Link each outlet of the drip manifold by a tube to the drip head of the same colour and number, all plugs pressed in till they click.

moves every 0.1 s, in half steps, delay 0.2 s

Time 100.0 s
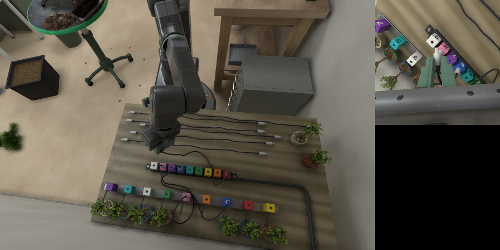C565 R467651298478594475573533559011e472590404

R611486445470526475500
R613486445470526475500
R613486445468528475500
R611484447468528475500
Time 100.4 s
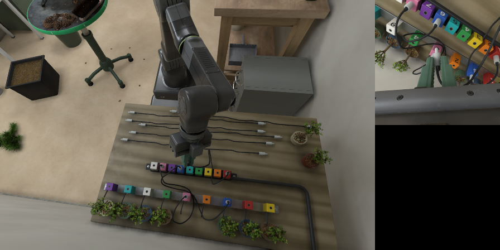C565 R489648288486590459587531538011e479592401

R611484447468526475500
R611486445468526475500
R611486445468526475500
R595506450472524478500
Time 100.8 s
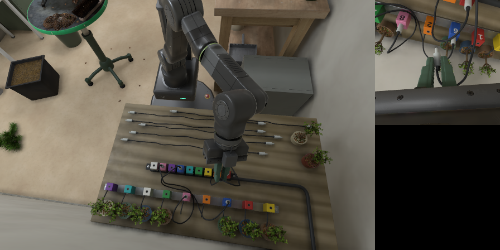C565 R516645274492579440598518510011e489597395

R568538456479518484500
R539562465487510491500
R514574477
R499566490498500498500
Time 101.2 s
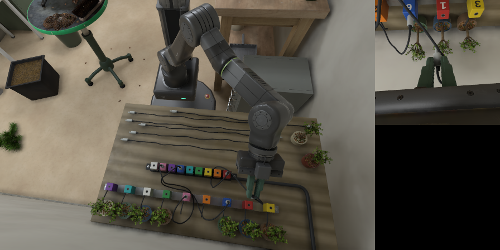C565 R535646264491568428600504491011e501605387

R496552498
R498530502
hold
hold
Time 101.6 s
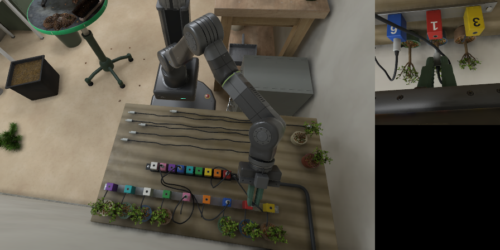C565 R539662259491566425599500488011e503609383

hold
hold
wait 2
R496498502498500500500
hold
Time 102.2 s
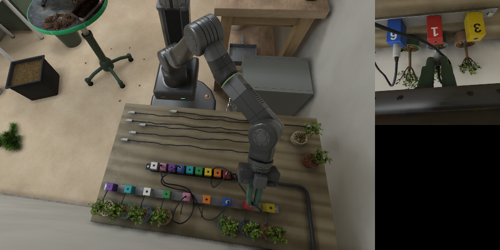C565 R539663259491566425599500489011e503609383

hold
hold
R500506502
R500514502
R498516502
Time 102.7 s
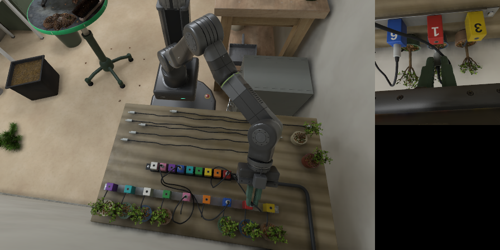C565 R538663259491565425599500489011e503609383

R498512502
R498510502
R498508502
R498508502
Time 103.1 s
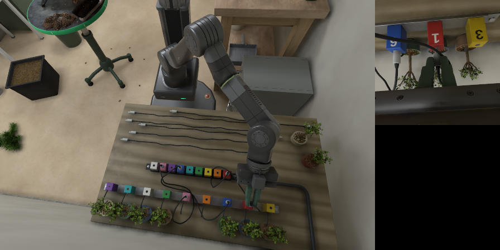C565 R538666259491565425599500489011e503609383

hold
hold
R498512500
R498518500
R498526500
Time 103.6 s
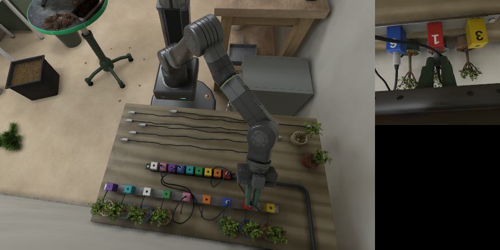C565 R538667259491565424599500489011e503609383

R498534500
R498540498
R498546498
R498548498
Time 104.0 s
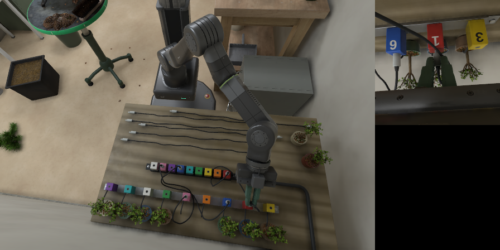C565 R538668259491563423599500489011e503610382

R498548496
hold
R498538498
R498526498
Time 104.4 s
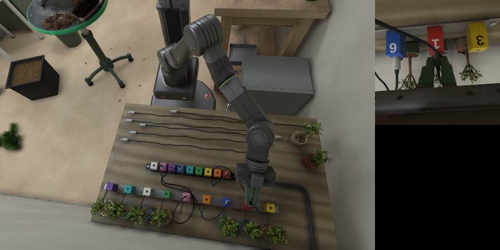C565 R538669259491562422599500489011e503610382

R498512498
R498502500
R498492502
R498490502
